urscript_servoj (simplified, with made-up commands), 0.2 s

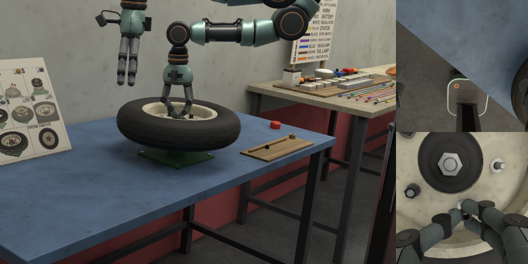R joints 23 -2 62 -1 -89 -163, 525 -217 154, -6 2 -100, -96 27 7, 0, tips 0 -8 145, 12 8 147, -12 10 146. L joints 49 -15 46 -10 -96 101, 638 90 314, 0 0 -100, 0 -100 0, 126, tips 0 75 145, 12 -74 147, -12 -74 147. Torso joints 939. Base. Camera 506 1303 528, -3 -96 -27, -100 1 9
right: servoj([0.4068, -0.0339, 1.0828, -0.0122, -1.5502, -2.8510])
right: rq_move(255)
right: set_thumb([0.000, -0.008, 0.145])
right: set_index([0.012, 0.008, 0.147])
right: set_middle([-0.012, 0.010, 0.146])
left: servoj([0.8576, -0.2644, 0.7984, -0.1735, -1.6713, 1.7560])
left: rq_move(0)
left: set_thumb([0.000, 0.075, 0.145])
left: set_index([0.012, -0.074, 0.147])
left: set_middle([-0.012, -0.074, 0.147])
set_torso([0.939])
set_base([0.000, 0.000, 0.0000])

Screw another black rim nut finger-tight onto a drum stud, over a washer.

right: servoj([0.4227, -0.0348, 1.0440, -0.0132, -1.5383, -2.8497])
right: set_thumb([0.000, 0.001, 0.141])
right: set_index([0.012, -0.002, 0.143])
right: set_middle([-0.012, 0.002, 0.143])
left: servoj([0.8549, -0.2648, 0.8041, -0.1743, -1.6741, 1.7553])
set_base([0.000, 0.000, -0.0001])
